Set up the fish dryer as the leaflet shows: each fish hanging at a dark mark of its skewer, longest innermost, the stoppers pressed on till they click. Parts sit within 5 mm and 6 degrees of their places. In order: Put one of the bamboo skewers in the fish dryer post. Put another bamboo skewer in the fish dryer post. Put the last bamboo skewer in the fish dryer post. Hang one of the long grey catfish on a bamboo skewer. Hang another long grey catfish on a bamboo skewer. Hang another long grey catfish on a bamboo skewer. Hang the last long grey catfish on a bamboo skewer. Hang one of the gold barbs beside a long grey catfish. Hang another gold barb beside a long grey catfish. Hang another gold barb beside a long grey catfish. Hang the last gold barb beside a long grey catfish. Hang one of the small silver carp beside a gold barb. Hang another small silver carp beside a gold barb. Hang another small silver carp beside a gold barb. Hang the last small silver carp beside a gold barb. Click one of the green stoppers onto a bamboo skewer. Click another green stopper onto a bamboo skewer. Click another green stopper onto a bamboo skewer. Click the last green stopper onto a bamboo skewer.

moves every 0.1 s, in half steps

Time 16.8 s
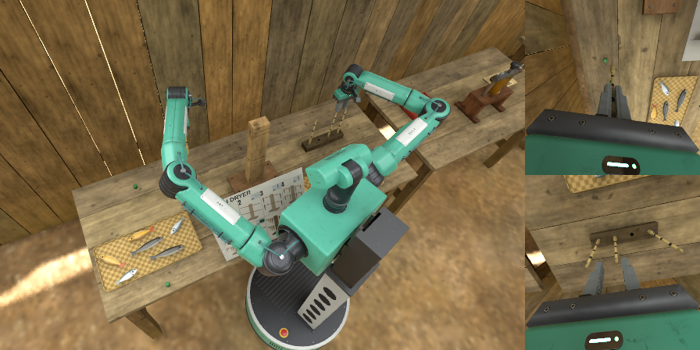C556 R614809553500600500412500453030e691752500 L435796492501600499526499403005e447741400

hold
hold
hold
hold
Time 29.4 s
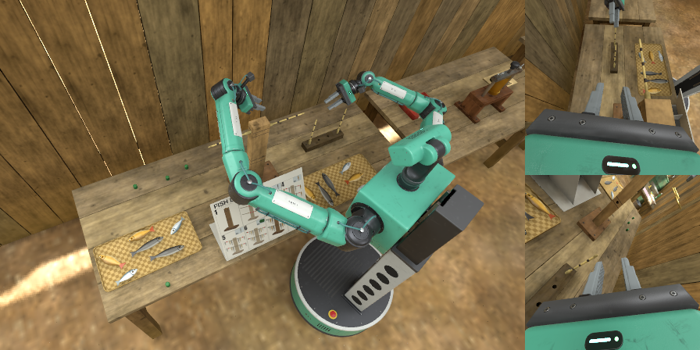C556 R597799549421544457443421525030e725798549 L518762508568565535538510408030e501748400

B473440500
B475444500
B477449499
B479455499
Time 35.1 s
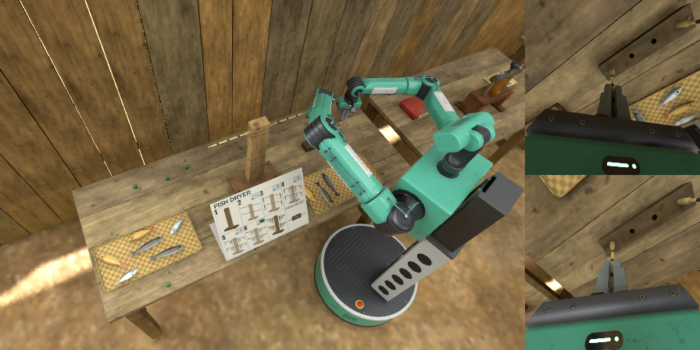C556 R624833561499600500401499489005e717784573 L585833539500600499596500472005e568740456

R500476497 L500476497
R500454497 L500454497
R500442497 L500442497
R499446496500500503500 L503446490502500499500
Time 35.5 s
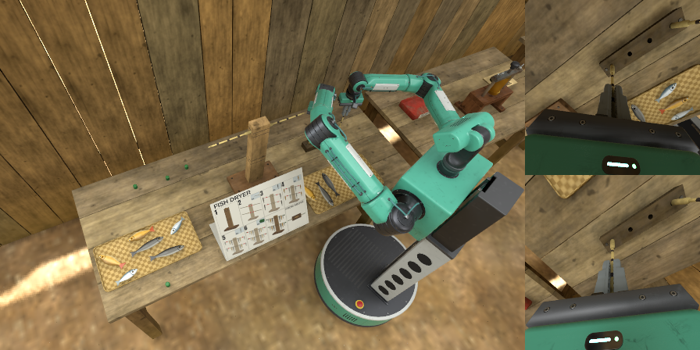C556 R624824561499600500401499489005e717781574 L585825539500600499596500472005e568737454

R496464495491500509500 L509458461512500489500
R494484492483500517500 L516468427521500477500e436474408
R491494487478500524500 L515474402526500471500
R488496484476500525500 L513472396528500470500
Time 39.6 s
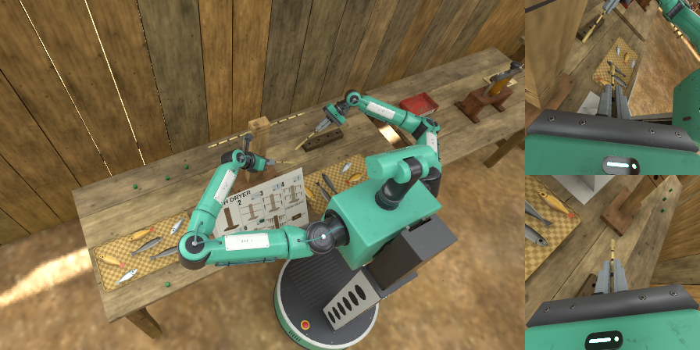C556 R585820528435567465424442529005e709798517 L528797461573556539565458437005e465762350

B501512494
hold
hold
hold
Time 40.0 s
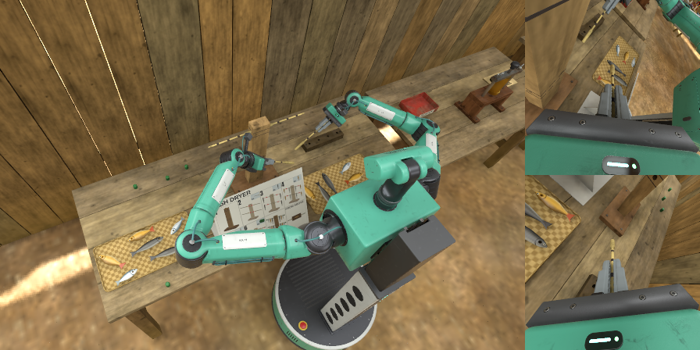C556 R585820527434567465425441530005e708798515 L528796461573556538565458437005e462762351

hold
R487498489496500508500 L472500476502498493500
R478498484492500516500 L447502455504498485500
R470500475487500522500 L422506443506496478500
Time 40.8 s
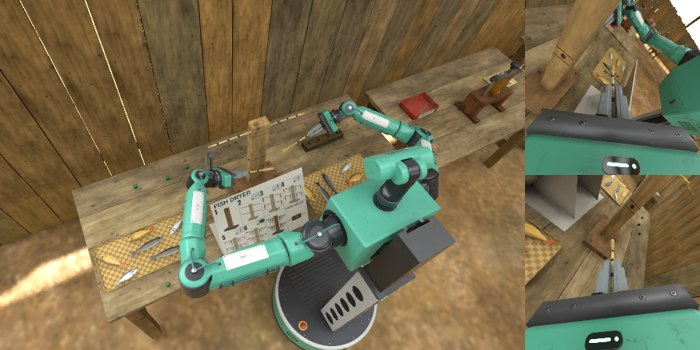C556 R574820520420543458441430539005e705810512 L502800448583535544556447436005e466771331

R462498471482500530500 L395536502506498471500
R463496470482500530500 L401542513506498474500e482502553
R464498472482500530500 L406546524506498474500e477502574
R467498475484500529500 L412552535504498475500e477510594
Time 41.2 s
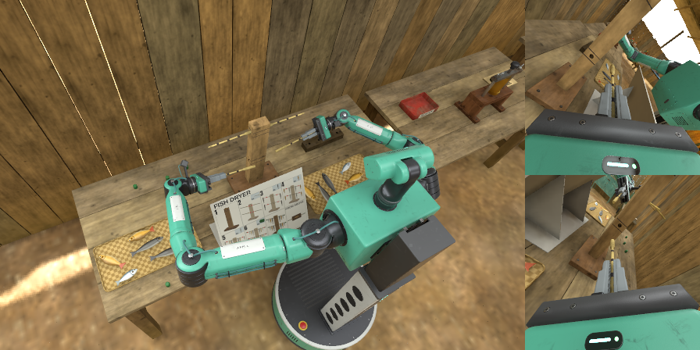C556 R566820514414520454457424549005e700822507 L480808450587515547546440434005e463772340

R468498476484502526500 L419558542505498476500e479518604
R475498479487500522500 L435554540503498480500
R483498483490500517500 L453544534504500485500
R492496489495500511500 L477524519501500492500
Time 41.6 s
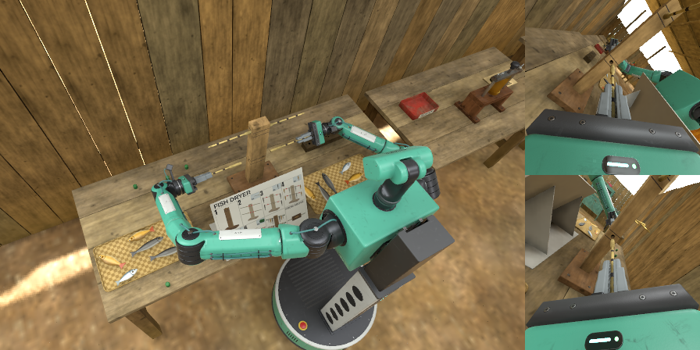C556 R560820510412500453470423557005e695833502 L464820458588500548536436433005e460777359

hold
hold
hold
hold
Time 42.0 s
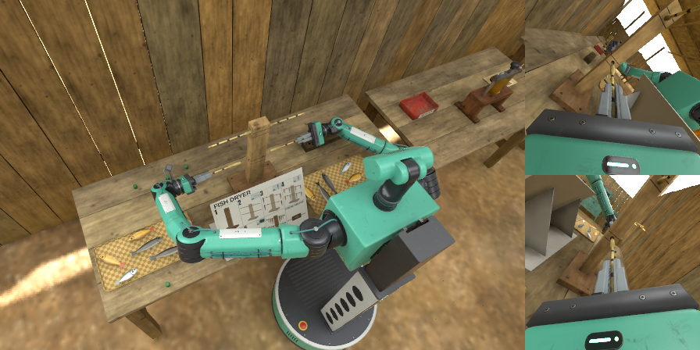C556 R560820510412500453470423557005e694834501 L464821458588500548536435433005e460778361

R503500500
R503500500 L504498502
R504502502 L505496504
L505496504
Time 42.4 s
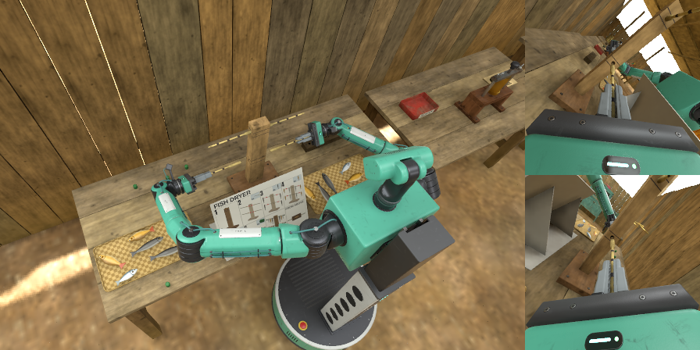C556 R560820510412500453470423557005e694834501 L465821459588500548536435433005e460778361

R504500502
hold
hold
R486496488 L522496506
R472494478 L539496513500502500500
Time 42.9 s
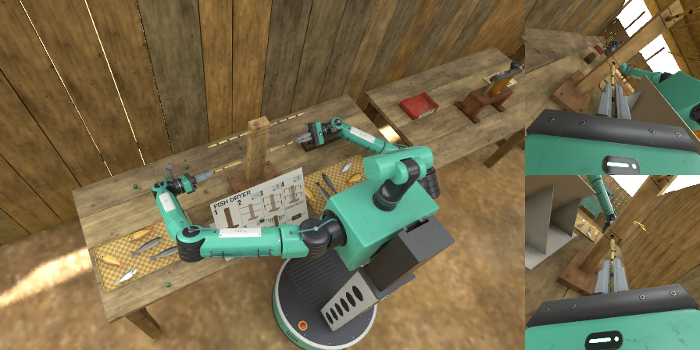C556 R559820510412500453470423557005e693834501 L466821459588500548536435433005e460778361

R468494476 L541496515
R475496483 L529498513
R482498489502500499500 L524498510
R483498490 L521498509
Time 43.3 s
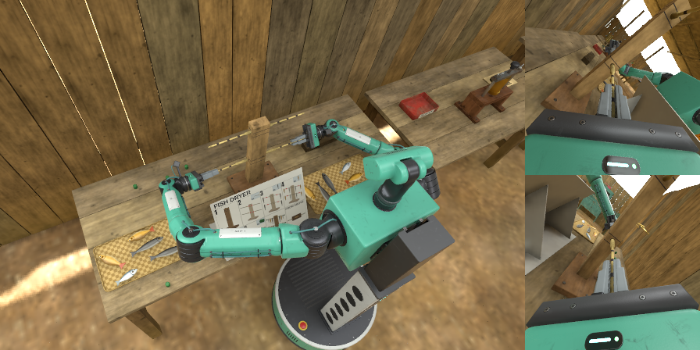C556 R553820506412500453470423557005e689835502 L472820462588500547536435433005e460778361

R486498491500500500500e485494506 L521498509
R486498491 L520498507
R492498493 L515498504
hold
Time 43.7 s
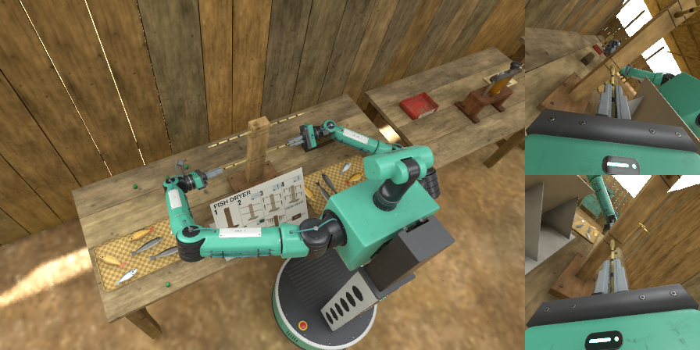C556 R550820504412500453470423557005e686834503 L476821464588500547536435433005e460778362

hold
L502496499
hold
hold
hold
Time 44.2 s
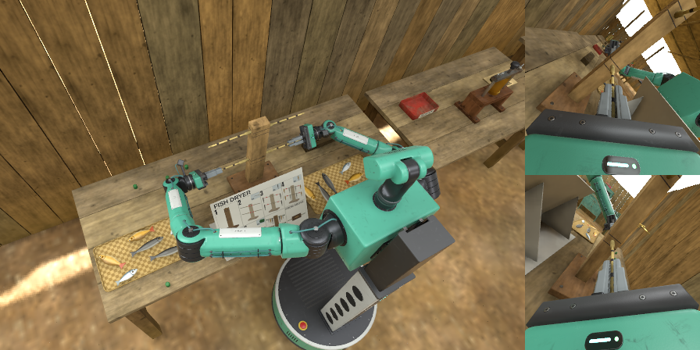C556 R550820504412500453470423557005e686834503 L476820464588500547536435433005e460778362

R502496499 L503496498
hold
hold
hold
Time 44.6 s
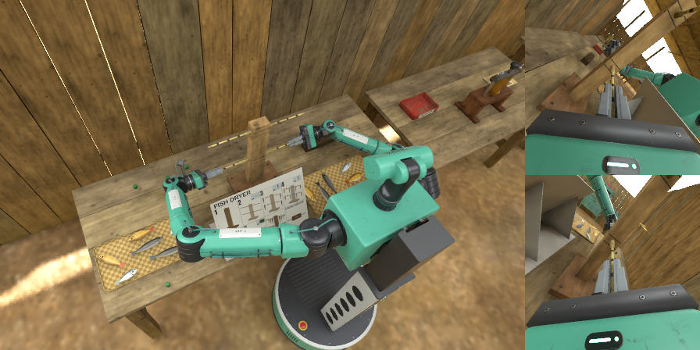C556 R549820504412501453470423556005e686834503 L476820464588500547536435433005e460778361

R489498491 L518498507
R475498483 L531498512
R473498483 L532498514
R483498490500500500521 L523498508500500500521
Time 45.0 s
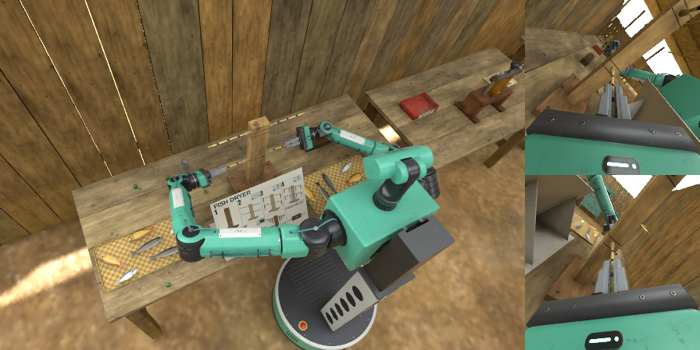C556 R545820502412500453470423557005e683835503 L480820466588500547536435433005e460778362

R494498495 L514496505
R499498496
hold
R507498500 L499498496
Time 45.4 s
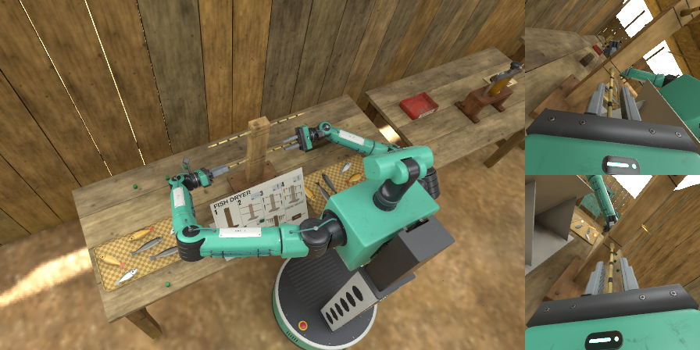C556 R544820501412500453470423557026e682835504 L481820467588500547536435433026e460778362

R524498510 L483498487
R543498521 L462498478e500498503
R558498529 L448498469e500496503
R565498532 L441496466
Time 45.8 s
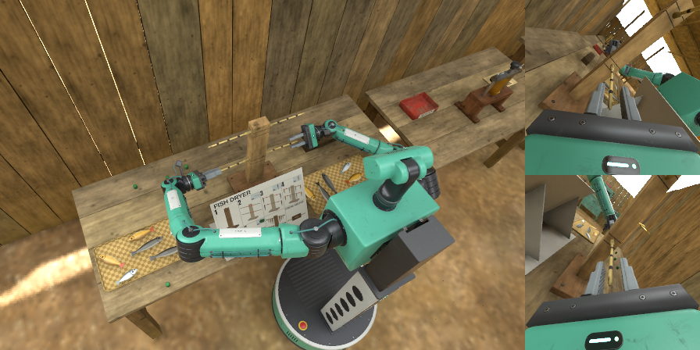C556 R553820506412500453470423557026e688834503 L472820462588500547536435433026e460777361

R566498533 L438496466
R562500531499500498500 L441498466501500502500
R551504522499500488500 L458504473499500513500
R538512512500500476500 L477508482499502526500
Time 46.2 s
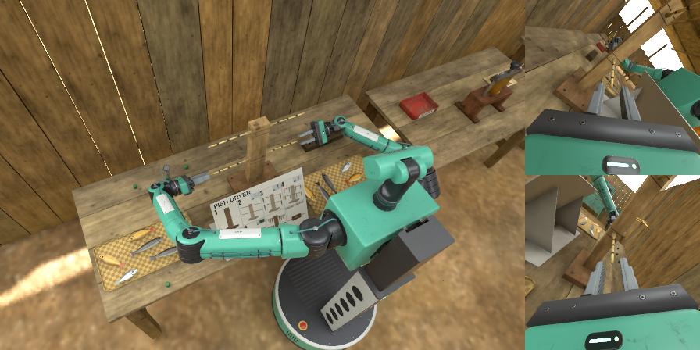C556 R564821512412505453465426557026e698832502 L461821456588505547539437433026e460778360

R532514506500502466500 L489510485500502534500
R534520502499502461522 L491514484498502538522
R538524502499504458500 L490518480497504540500
R540526501499506458500 L489520478498506538500
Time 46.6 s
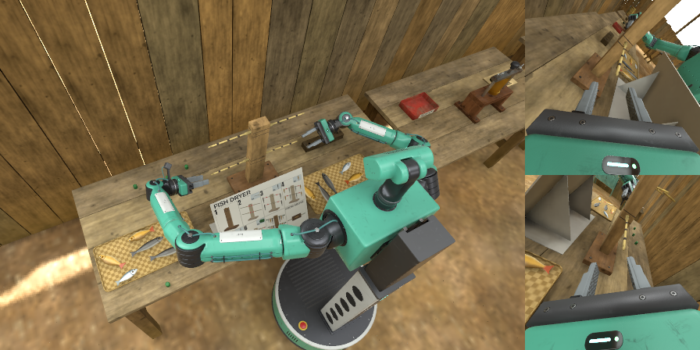C556 R571825512416530455447438558048e705819507 L459825453585529545553449432048e460774356

R543528501501506460500e527438520 L491522477498506538500e503480483
R543532498499508461500 L490522475497506540500
R545532497501508460500 L490522475497508540500
R546534499501510460500 L490524473497510540500
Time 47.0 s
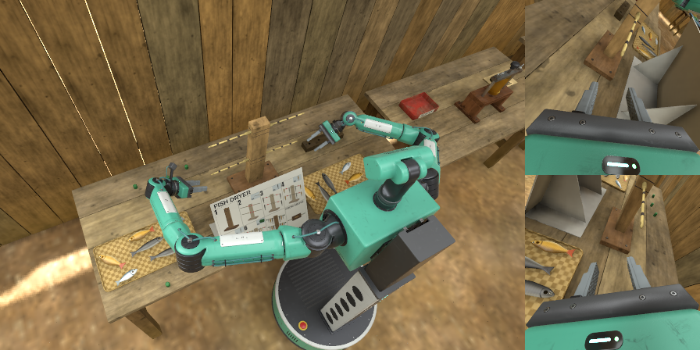C556 R580832512425553460435455562048e711808510 L456830448576552540562464430048e461771351

R547532500502512462500 L490524473497510540500
R546532499503512463500 L488520474497510537500
R535522497503508473500 L491514481497508527500
R520512497497510482500 L495508489498504514500
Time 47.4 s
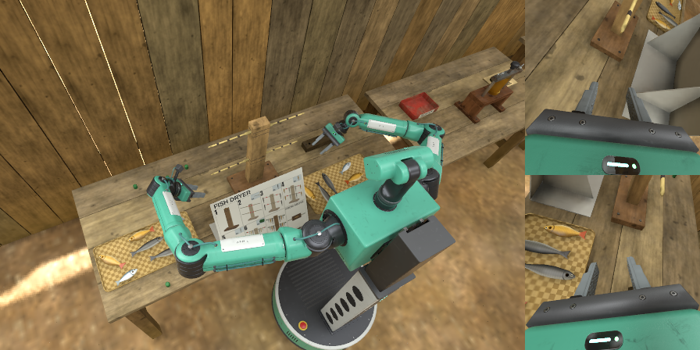C556 R587838512436568466432469566048e714801511 L454834443564569534564476427048e462770346

R510504500472532478500 L499502496498502507500
R504500499448558469500
R502498499435572466500
R502498499432576465500e499484506
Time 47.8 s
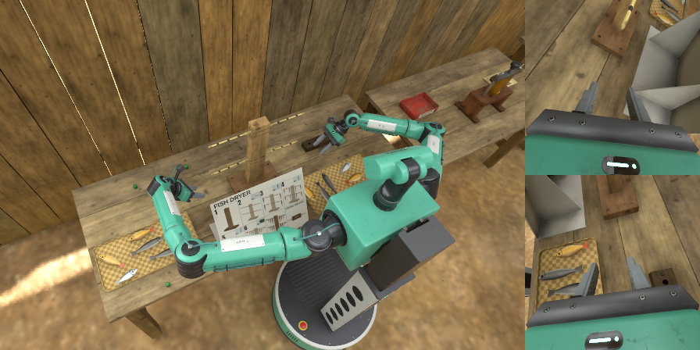C556 R588838512437570466463511592048e714799512 L454835443563570533564477427048e462770346

R502498499431576466500
R503498500432576465500 L502498499
R502498499432576465500
R502498499436572467500
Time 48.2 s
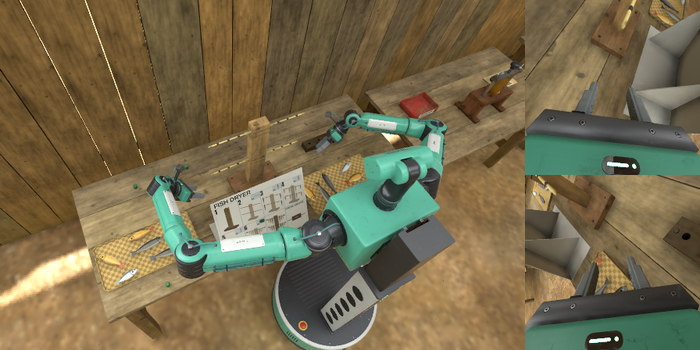C556 R588838512437570466521557579048e714796513 L454835443563570533564477427048e462770346

R502498499457546479500
hold
hold
R502500499500500500500
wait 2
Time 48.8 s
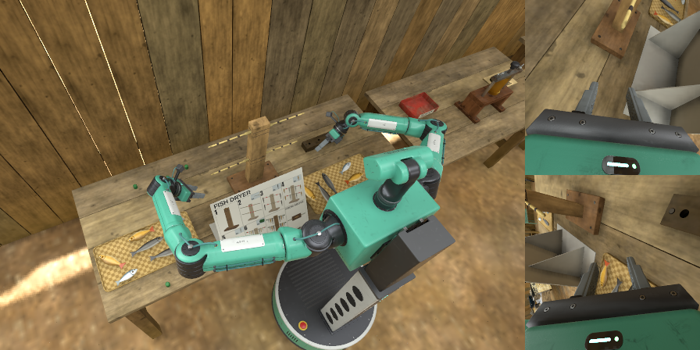C556 R588838512437569466535565567048e714795513 L454835443563570533564477427048e462770346

hold
B494507500
B485520500
B476533500
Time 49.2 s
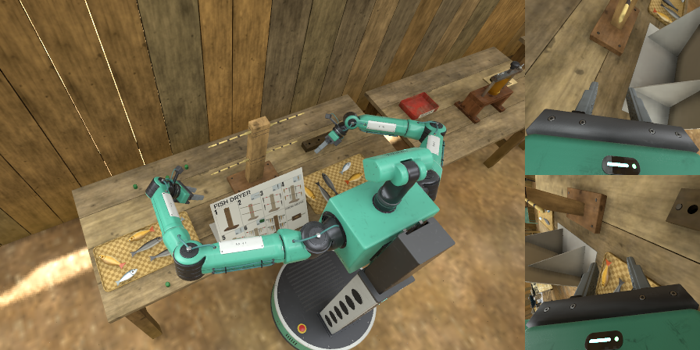C556 R586839508436569465535566567048e713795509 L452834438563570532564477427048e460770342

B470540500
B468542500
B472539500
L505498504500500500500 B479529500
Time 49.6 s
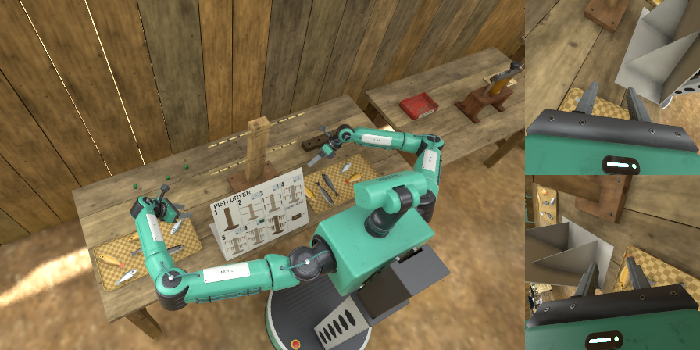C556 R576838487437570466535565568048e704795490 L442835418563570533564477427048e451770323

L505498506 B489515500
hold
hold
hold
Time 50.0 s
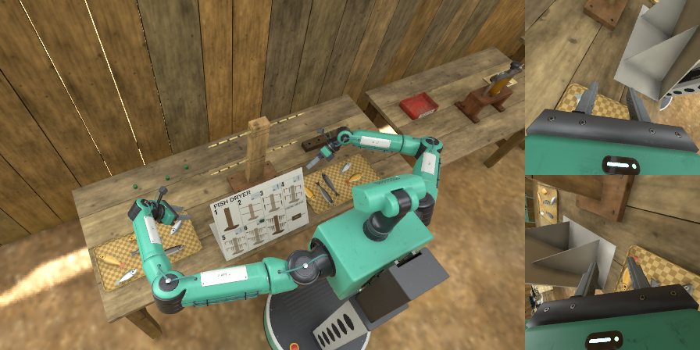C556 R576839487437569466535565567048e702795486 L442835417563570533564477427048e449770320

hold
hold
hold
hold
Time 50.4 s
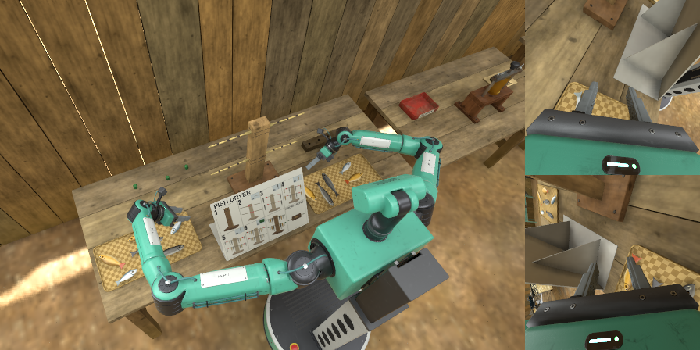C556 R575838485437570466535565567048e702795486 L441835416563570533564477427048e449770319

hold
hold
hold
R513506491502504489485 L495508486498504511500
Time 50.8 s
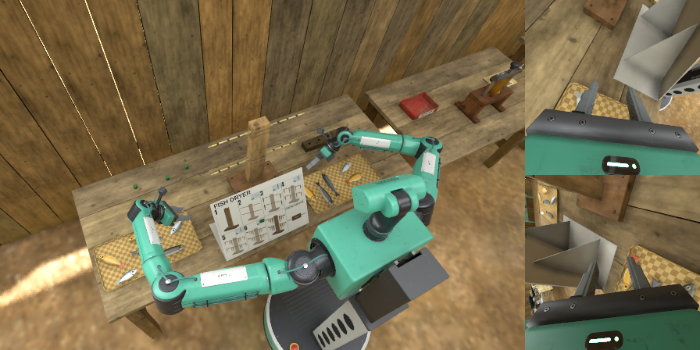C556 R575839485437570466536565567048e702795486 L441835416563570533564477426048e449770319

R523516481503510478500 L488520474497508522500
R533524474505514469500 L482528461495510531500
R536526468505514466500 L481532457495512534500
R541528468506516464500 L479536454492514536500
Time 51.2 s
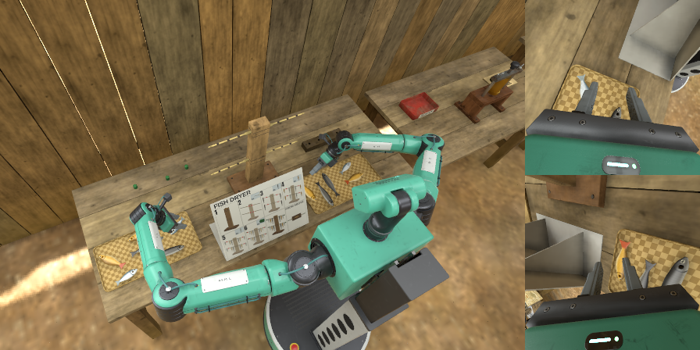C556 R582844480451583474555552565033e702791487 L437841408549583526562488422048e450770314

R541528465506518464500 L477536455490516534500
R541528465508518464500 L477534455490516534500
R544530463510518466500 L479532454490516534500
R546528461511518467500 L479532454489516535500
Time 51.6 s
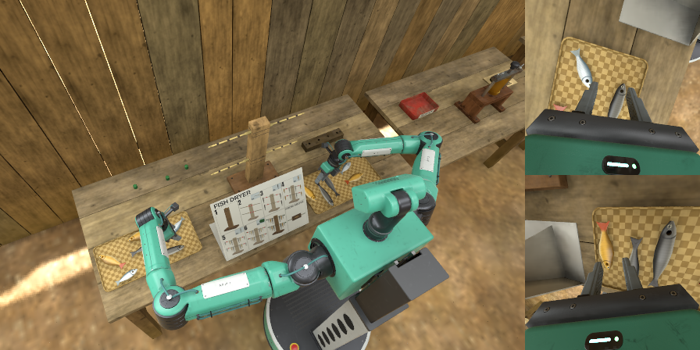C556 R591850473471595485574532559033e699789489 L432849399529595515554497416048e452771309

R548528460512520466500 L477532455488516534500
R548526457512520466500 L477530455486516532500
R548526457512520466500e466504515 L477530455486516532500
R543522461510518473500e469500512 L480524463487514527500
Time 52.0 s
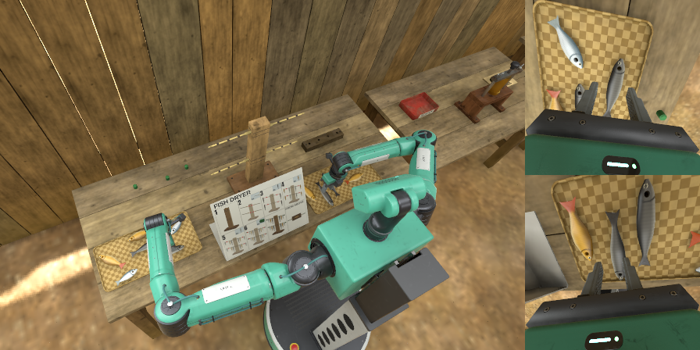C556 R600856464493600496587508549033e694790491 L427856389507600503544500410048e454772305

R534516468509512481500e476506508 L486518471490512520500
R521508482506506488500e485504506 L493508483494506512500
R510502493
hold
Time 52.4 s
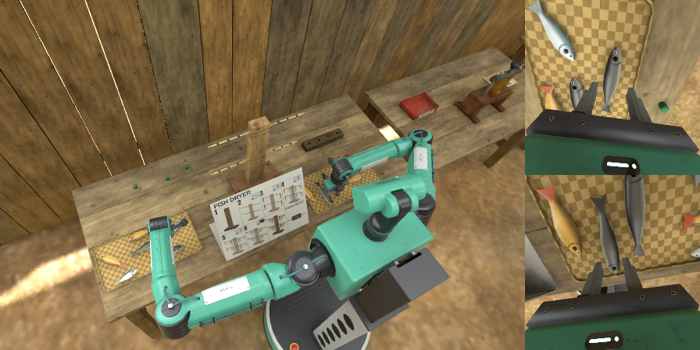C556 R603858461500600500589500546033e691790492 L425858387500600500540499409048e454773304

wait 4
R502500499
hold
hold
hold
R486504515500488500515 L474498509500494500500
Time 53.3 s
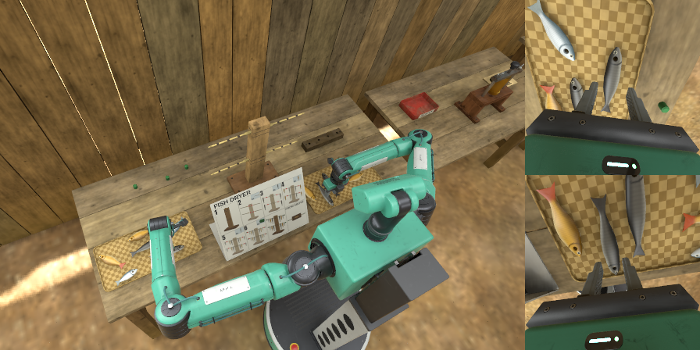C556 R603858461500600500589500546033e691791492 L425858387501600500541499409048e454773304

R474510529500474500500 L444498518500486500500
R477508527500468500500 L433500524500482500500
R489502513500464500500 L443498520500484500500e488486548
R501498502500438500500 L467496509501490502500
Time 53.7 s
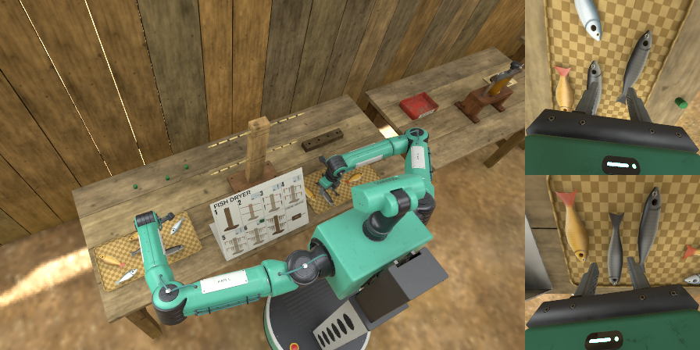C556 R599859466500600500577500563048e687790493 L413859391501600499550499413048e451771312

R503498498498410501500 L490494503
R503498498498394501500e496480505
R502498499500390500500
R502498499500388500500
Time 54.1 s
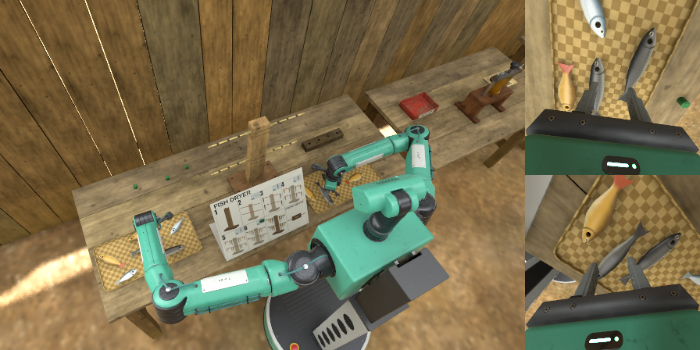C556 R599859465500600500508500600048e686786494 L411858391501600500552500414048e451771313

R502498499500388500500
R503500500500390500500e491482504
R503500500500390500500
R502498499500390500500
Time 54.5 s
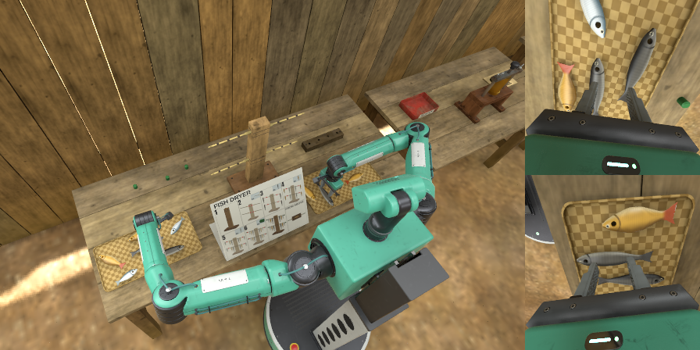C556 R599859466500600500434500575048e685783495 L411858391501600500551500414048e451771313

R502498499500390500500e491478504
R502498499499388498500
R503498500499388498500
R503500498499390498500
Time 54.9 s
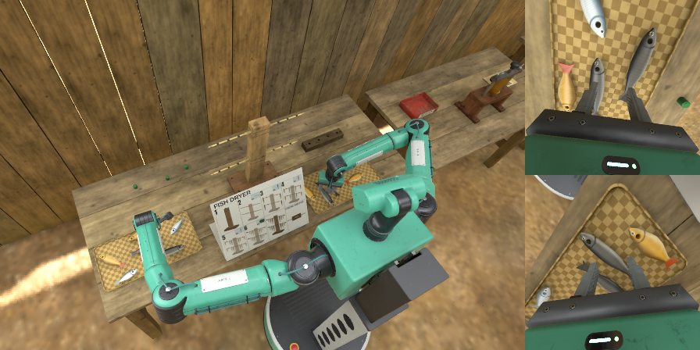C556 R599859466501600500400501505048e683779496 L411858391501600500551500414048e451770313

R502498499500396500500e494478505 L500496500
R503498498500424500500 L484496505500496500500
R505496496500454500500 L465496510500492500500
R506494495498474501500 L461498514500492500500
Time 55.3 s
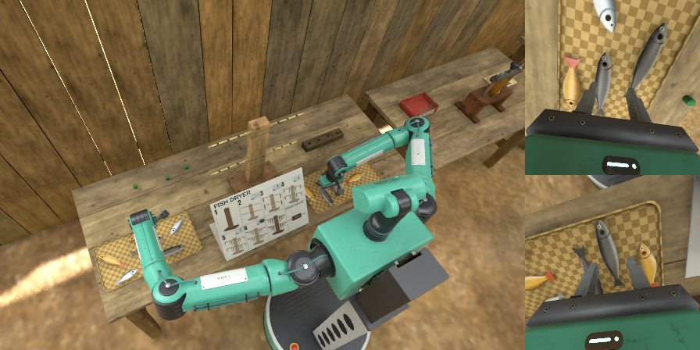C556 R599859465500600500409500458048e683776496 L406858393501600500554499416048e450770316

R508492494498482501500 L467498512498494501500
R508492494500490500500 L480496507
hold
hold
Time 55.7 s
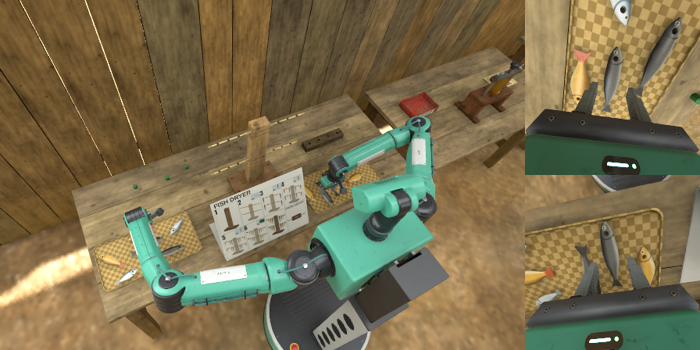C556 R600858464500600500412500452048e684775496 L403858394500600499556499417048e449770320

hold
R506524501 L503522500501498502500
R510546500498500501500 L503544500501496502500
R509554499 L502550499
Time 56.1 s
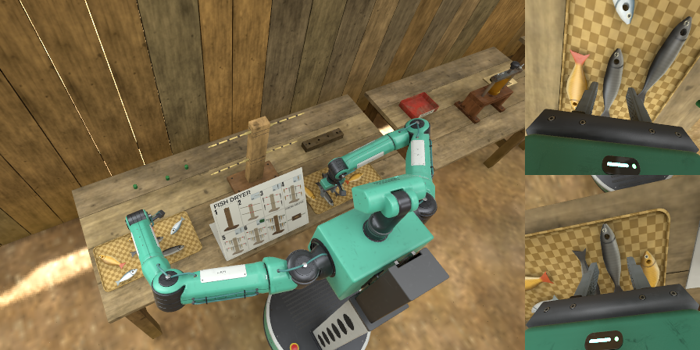C556 R601864464500600499412500452048e684778496 L403864394500600499557499418048e449771322

R504542499 L502540499
R502526499501500502500 L502524499
R502512499 L502510499
L503500500
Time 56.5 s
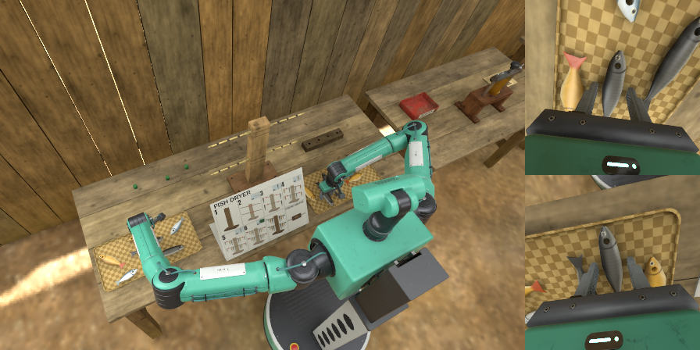C556 R601869464499600499412499452048e684782496 L402869394500600499558500418048e448773324

hold
R503498500500500500478 L503496500500500500478
hold
L502498499
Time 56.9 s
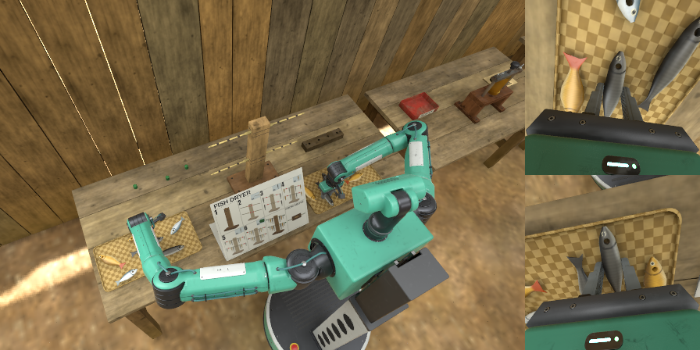C556 R601869464500600499412499452029e684782496 L403869394500600499558500418029e448773324

R502500499
hold
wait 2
R502482499 L503480498
R502466499 L503464498
